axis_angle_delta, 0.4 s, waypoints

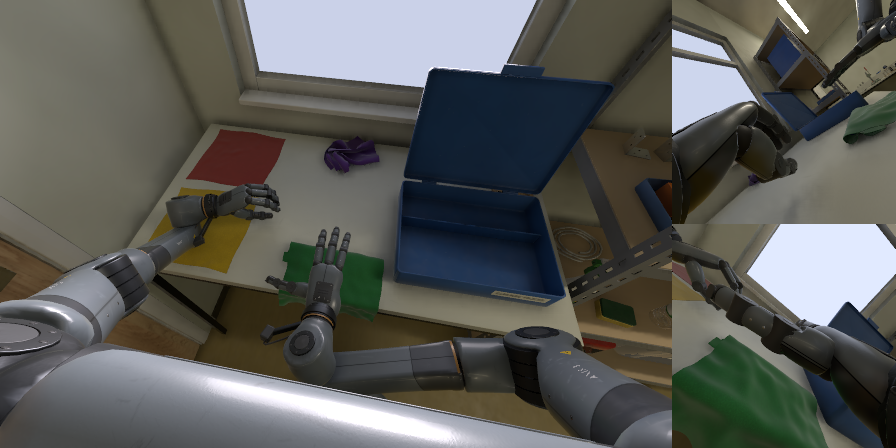R 387 84 855, 53 -1 -85, 85 -1 53, 96, tips 124 29 46, 33 143 97, 6 153 102, -22 145 97. L 546 265 853, 27 -76 -59, -21 55 -81, 24, tips 17 -26 124, 25 -67 125, 6 -67 125, -14 -67 121. Base. Head 10 56. Camera 120 12 1476, 55 10 -83, 17 -99 0

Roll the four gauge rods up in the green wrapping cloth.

right position: -1.6 0.4 -3.9; rotation: 0.15 0.94 -0.31 2.8; thumb: 0.0 -2.5 -1.3; index: 0.0 -0.1 0.1; middle: 0.0 0.0 0.0; ring: 0.0 0.0 0.0
left position: 0.0 0.0 0.0; gripper: 2.4; thumb: 0.0 -0.1 0.0; index: 0.0 0.0 0.1; middle: 0.0 0.0 0.0; ring: 0.0 0.0 0.0
base: 0.0 0.0 0.0
